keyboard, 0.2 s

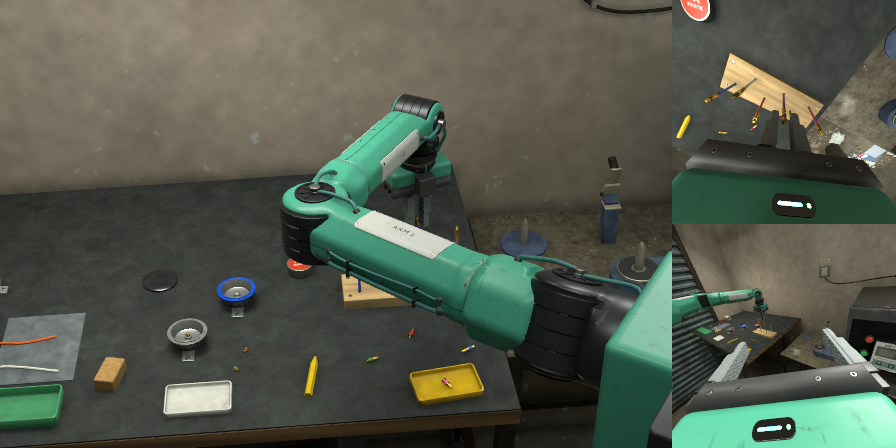R 754 887 1179, -65 7 76, 76 -4 65, 110. L 98 1133 1636, 0 100 0, 93 0 38, 16. Camera 1280, -2 57 82, 100 4 0

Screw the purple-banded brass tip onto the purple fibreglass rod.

L> q25 x1
